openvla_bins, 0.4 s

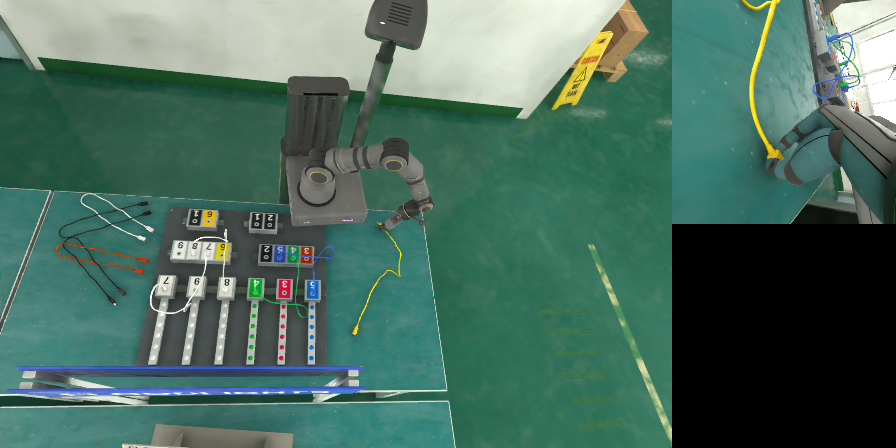R 195 14 1583, -35 18 92, -77 50 -40, 3, tips 13 28 104, 13 49 105, 6 38 52. Base. Camera 1366, 15 -46 -88

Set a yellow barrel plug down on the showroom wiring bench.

128 128 128 128 128 128 0 128 128 128 128 128 128 128 128 128 128 128 128
